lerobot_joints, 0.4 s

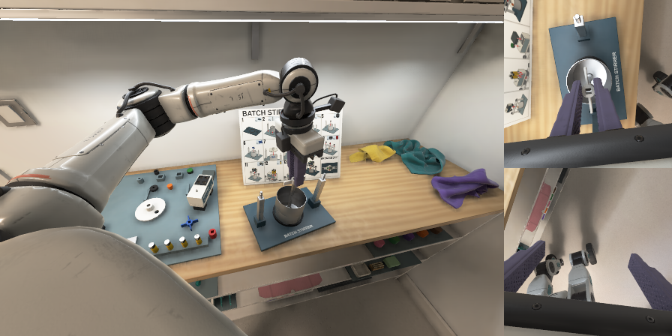R joints 116 62 -85 115 -66 110 -97, 360 -280 1129, 0 0 -100, -43 -90 0, 128. L joints 93 36 -79 99 -90 93 -154, 498 129 1029, 15 -11 -98, -60 -80 0, 18. Torso joints 378. Base. Head 33 40. Camera 141 46 1357, 64 42 -64, 54 -84 0
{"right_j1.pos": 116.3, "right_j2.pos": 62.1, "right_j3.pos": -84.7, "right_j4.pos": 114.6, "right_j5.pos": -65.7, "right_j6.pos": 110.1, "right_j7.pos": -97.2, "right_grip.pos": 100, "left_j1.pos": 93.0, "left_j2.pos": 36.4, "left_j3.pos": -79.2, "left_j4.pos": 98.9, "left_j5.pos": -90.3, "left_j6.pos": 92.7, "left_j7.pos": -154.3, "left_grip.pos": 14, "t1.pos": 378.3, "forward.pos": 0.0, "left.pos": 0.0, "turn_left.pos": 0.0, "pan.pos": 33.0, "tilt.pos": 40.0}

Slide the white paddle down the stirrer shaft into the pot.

{"right_j1.pos": 116.3, "right_j2.pos": 62.1, "right_j3.pos": -84.7, "right_j4.pos": 114.6, "right_j5.pos": -65.8, "right_j6.pos": 110.1, "right_j7.pos": -97.2, "right_grip.pos": 100, "left_j1.pos": 92.4, "left_j2.pos": 36.6, "left_j3.pos": -79.5, "left_j4.pos": 99.2, "left_j5.pos": -90.9, "left_j6.pos": 92.1, "left_j7.pos": -154.2, "left_grip.pos": 0, "t1.pos": 378.3, "forward.pos": 0.0, "left.pos": 0.0, "turn_left.pos": 0.0, "pan.pos": 32.9, "tilt.pos": 40.0}
